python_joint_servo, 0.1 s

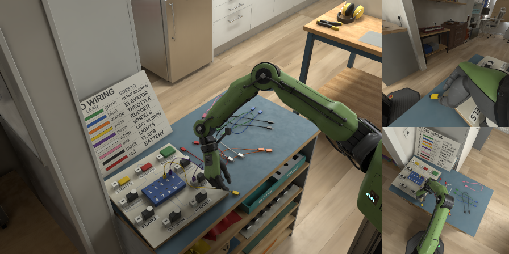R joints -49 121 84 61 100, 405 -365 927, -42 30 -86, 65 76 -5, 9, tips 15 30 125, 16 64 126, 6 43 74, -10 40 66. Torso joints 648. Base. Camera 801 379 1941, -26 -71 -66, -93 37 -4
arm.servo_j([-0.860, 2.114, 1.463, 1.061, 1.744])
arm.gripper.move(0.009)
arm.move_thumb(0.015, 0.030, 0.125)
arm.move_index(0.016, 0.064, 0.126)
arm.move_middle(0.006, 0.043, 0.074)
arm.move_ring(-0.010, 0.040, 0.066)
torso.move(0.648)
base.move(0.000, 0.000, 0.000)

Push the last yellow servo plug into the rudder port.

arm.servo_j([-0.886, 2.123, 1.490, 1.038, 1.756])
arm.move_index(0.015, 0.064, 0.126)
arm.move_ring(-0.010, 0.041, 0.066)
